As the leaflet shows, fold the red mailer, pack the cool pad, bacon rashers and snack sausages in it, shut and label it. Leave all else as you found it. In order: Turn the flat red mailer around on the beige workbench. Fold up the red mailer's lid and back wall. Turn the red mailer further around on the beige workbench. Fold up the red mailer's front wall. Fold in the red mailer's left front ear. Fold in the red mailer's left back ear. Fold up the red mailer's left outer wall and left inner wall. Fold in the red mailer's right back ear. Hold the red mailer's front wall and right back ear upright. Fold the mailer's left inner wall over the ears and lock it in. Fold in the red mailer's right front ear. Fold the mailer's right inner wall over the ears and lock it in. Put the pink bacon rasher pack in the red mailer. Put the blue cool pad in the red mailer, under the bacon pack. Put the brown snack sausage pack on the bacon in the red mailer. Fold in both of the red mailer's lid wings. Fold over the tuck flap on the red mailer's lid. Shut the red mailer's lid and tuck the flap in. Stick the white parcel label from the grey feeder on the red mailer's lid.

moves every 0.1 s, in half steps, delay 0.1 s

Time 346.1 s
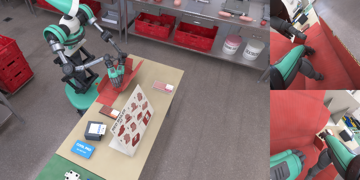C550 R461809533507599512539508408096t515464606i521630607m504630608r487631604l469625583e366781534 L465827555501600498525502597091t515506624i522401625m504400625r487400622l472401605e434779651

R472524508
R471524511 Lt499493502i499500500m498492500
R475522509m500499501 Lt499494501m500494500
R476524508 Lt500491502i499503501m501501501
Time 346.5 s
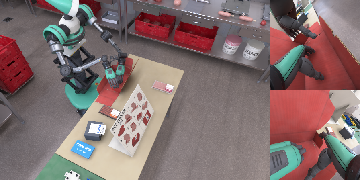C550 R455812535507599511539508408096t515464606i522631606m504631607r487631604l469625583e360784533 L464827555501600498524501597093t515506625i521401625m503396625r487400622l472401605e434779651

R482524504i499498502 Lt500485502i500507501m501505501
R491520501i499497503m501497501 Lt500480502i500510501m501507501
Ri498496503 Lt500478502
Ri498495503 Lt500479502
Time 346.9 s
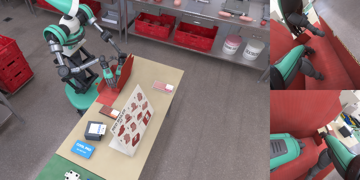C550 R452814536508599510539506408096t515464606i522633605m503632607r487631604l469625583e357785532 L464827555501600498524501597092t515507624i521403626m503396624r487400622l472401605e434779651

Ri498494504m501496502 L503542505t500481502i500507501
Lt500484502i500505501m501506501
Rm502497501 Lt500486502i500504501m501505501
Ri498495504 Lt500489502i500503501
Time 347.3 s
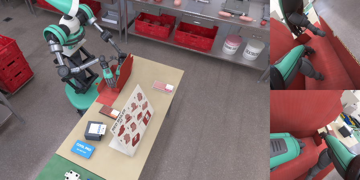C550 R452814536509599510539506408096t515464606i521631606m503630608r487631604l469625583e357785532 L464827555501600499524501597092t515507624i521403626m503396624r487400622l472401605e434779651

Ri498494504 Lt500491502i500502501m501504502
R500514493506492506500 Lm501504501
R493514488506480506500
R487514487508472505500m502499501 Lt500487502i500503500m501505501
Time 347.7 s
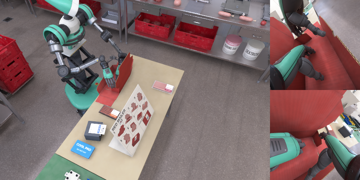C550 R451814536508599510542505410096t515464606i520630607m504629608r487631604l469625583e355784531 L464827555501600498524502597092t515507624i521403626m503397625r487400622l472401605e433779651

R484514486508470505500m502500501 Lt500483502i500505500m501506501
R484514486506470506500i500495504e463484478 Li500505501
R485514488505470504500i501495504e465482477 L503544508t500484502m501505501
R485514488505472504500m501501500 Lt500486502i500503501m501504501
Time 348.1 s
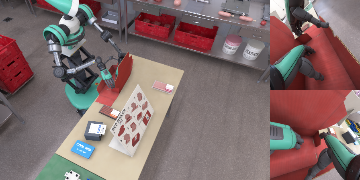C550 R447814534505599511560506420096t515464606i519630607m505629609r487631604l469625583e347781526 L464827555501600498524501597092t515507624i521403626m503397624r487400622l472401605e433779651

R485514488505472504500i502495503m499501499 Lt500488502
R491516489501478502500
R497520495498490497500i502494504 Lt500489502i500502500
R502522499494498494500
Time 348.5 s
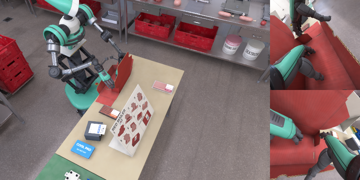C550 R444815532505599510572503431096t515464606i520631606m505630608r487631604l469625583e341780524 L465827555501600498524501597092t515507624i521403626m503397624r487400622l472401605e434779651

R504522500494500494500 Lt500490502
R509518504496506498500 Lt500491502i500501500m501503501
R516516507499518498500i501493505 Lt500492501
R520518509500524500500
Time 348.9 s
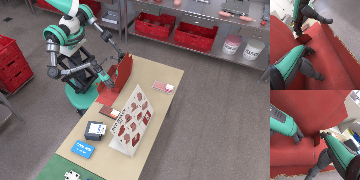C550 R444816532511599505570496428096t514463606i521629607m504630608r487631604l469625583e341782525 L464827555501600498524501597092t515508624i521403626m503397624r487400622l472401605e434779651

R521518508498524501500i500495503 Lt500493501
R519518507498518501500 Lt500494501i500499500
Rt505500501i499497502 Lt500495501
Rt506500500i499498501
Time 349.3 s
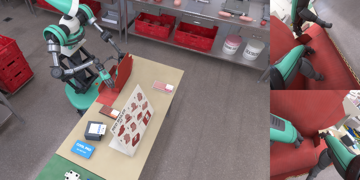C550 R447816534512599503559495419096t511464606i522627609m504630608r487631604l469625583e346784528 L464827555501600498524501597093t515508624i521403626m503397624r487400622l472401605e434779651

Rt507500500i499499501 Lt500496501
Rt508500500i499499500 Lm501502501
R506520499t508500501i499500500 Li500498500
Rt508500501
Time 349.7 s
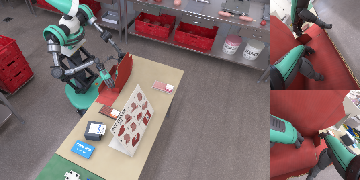C550 R447816534512599503559495419096t513463605i521628608m504630608r487631604l469625583e346784528 L464827555501600498524502597093t515508624i521403626m503397624r487400622l472401605e434779651

Rt508500501
Rt507500500i501500500 Lt500497501
hold
Lt500496501
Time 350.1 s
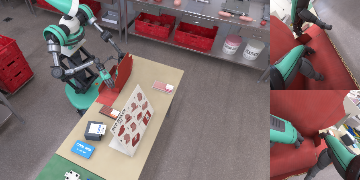C550 R447816534512599503559496419096t517463606i521629608m504630608r487631604l469625583e346784528 L464827555501600498524502597092t515508624i521403626m503397624r487400622l472401605e434779651

Ri500501500 Lt500495501i500499500m501503501
Rt501501500 Lt500493502i500501500
Ri500499501 Lt500492502m501504501
Rt499501501m500499501
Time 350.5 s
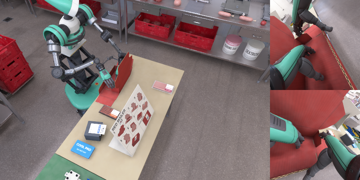C550 R447817534513599502558494419096t520463605i521631606m504631607r487631604l469625583e345785528 L464827555501600498524501597092t515507624i521403626m503397624r487400622l472401605e434779651

R507514496t498502501i500497501 Lt500488502i500503501m501505501
R508520497505502504500t497502501 Lt500486502
R508524497506504506500t497502502
R508526497507506507500t498502502i500496503 Lt500485502i500505500m501506501
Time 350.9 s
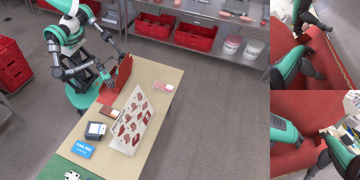C550 R447817535513599502558494418096t517463605i521632605m503631608r487631604l469625583e346785529 L464827555501600498524501597092t515507624i521403626m503397624r487400622l472401605e434779651

R510528496507504507500t499502502m501498501 Lt501484502i500506501
R508528495i499494505 L503544505
R507530496507500507500i500493506m502497502 Lt501485502i500505501
Ri500492507 L503546505t501487502i501504501m501505501
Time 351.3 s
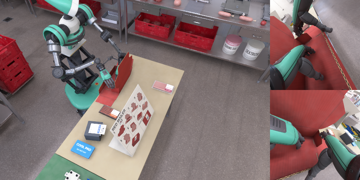C550 R448818535514599501556494417096t514464606i521633604m503632607r487631604l469625583e346786529 L464827555501600498524501597092t514507624i520403626m503397624r487400622l472401605e433779651

R506528494508500509500i500491507m502496502 Lt501488502
Ri500490507m503496502 Lt501489502
Rt502501501i500489508m503495502 Li501503500
L503538505t501484502i501507500m501506501r500506500l500504502
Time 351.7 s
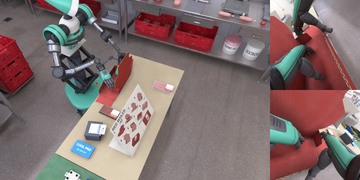C550 R448817535514599501556493417096t514464606i521633604m503631608r487631604l469625583e346786529 L464827555501600498524501597092t514507624i520403626m503397624r487400622l472401605e433779651

R507532493t503501501i499489508 L505494508509496504500t502469501i500514501m501510501e516488514
Ri499488508 L506442513512492504500t503452497i500523501m501515501e530474521
L511394517508492502500t503457493i500522500m501514501r500503500l501503501
R500528500i499486509 L510376531504494502500t503464485i500527494m500523498r500507500l501507502
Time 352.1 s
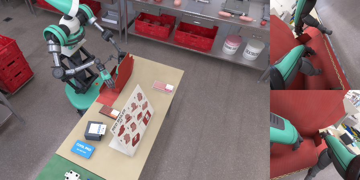C550 R449818534515599500555492417096t516464606i522633605m504631608r487631604l469625583e346786529 L465819557500600504520496598041t516471624i520420627m504409625r487406622l472405607e438775654

Rm502496502 L515392554499494503500t499524502i501494499m500508500r500511500l500510502
Ri498485509 L514438545m500502500
R500528500t500501500i498484510
R500530500t499501500i498483510 Li500495500l500501500
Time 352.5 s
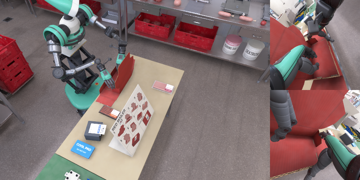C550 R449818534514599500555492417096t516464607i522633604m504631608r487631604l469625583e346786529 L467801566500600503517497599046t516481624i521421626m504419625r487417622l472415609e443773662

R497530499i498482511 L502502496
L502502496
Ri497481511 L504502500
Rt499501501i497480512m502496503 L514470541493500500500
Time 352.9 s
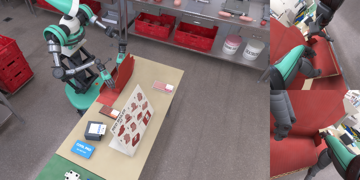C550 R449818534515599500555492417096t516464606i522633605m504631608r487631604l469625583e346786529 L466801566499600504517497598054t515488625i521419625m504418625r487417622l472416609e443773662

Ri497479512 L529426600484500501500
L540418635479500501500
Ri496478512m502496502 L541442637482500504500
L542478627486500504500
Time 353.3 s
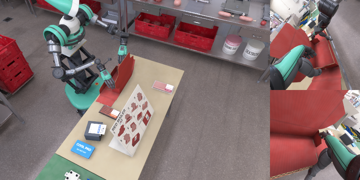C550 R449818534515599499555491417096t515464607i522633605m504630609r487631604l469625583e346786529 L472788586500600492517508598054t515488625i521418625m504418625r487417622l472416609e445776683

Rt500499500i496477512 L548502621489500505500
Ri496476512m502496501 L552518621490500504500
L555522621490500504500
Ri496475513 L549548604490500504500
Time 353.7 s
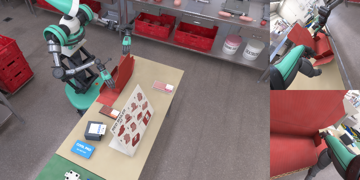C550 R449818534515599500555491417096t514463606i522632605m504630609r487631604l469625583e346786529 L481788611498599483517517597054t515488625i521418625m504418625r487417622l472416609e441779703

Rm502497501 L538582575489500505500
Ri496474513m502498501 L516602521490500504500
L494596468494500501500
Ri496473513 L486566452
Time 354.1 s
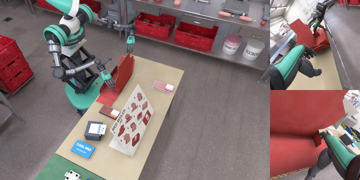C550 R449818534515599499555491417096t514463606i522632605m504629609r487631604l469625583e346786529 L486804622495597475516525595055t515488625i521419625m504418625r487417622l472416609e435786708

Rt501501500 L492530472
Ri496472514
Rt501501499
Ri495471514m501499501 L503502498
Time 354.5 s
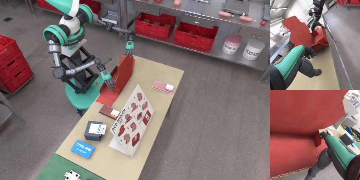C550 R449818534515599499556491417096t515463606i522632605m504629609r487631604l469625583e346786529 L484809617496597475516526595055t515488625i521419625m504418625r487417622l472416609e434787706

hold
Rm502499500 L506498487500502500500
Ri495470514m502499500 L517486459503510501500
Rt502500501 L520472433504516500500
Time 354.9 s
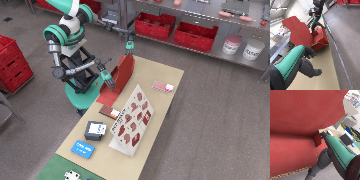C550 R449818534515599499556491417096t515464605i521632605m504630609r487631604l469625583e346786529 L485809616495597475517526595055t515488625i521419625m504418625r487417622l472416609e436786702

Ri496469514 L509460431508516497500
Ri496469514 L494458442510514496500
Rt501500500 L487462449510514496500
L486468447509514499500
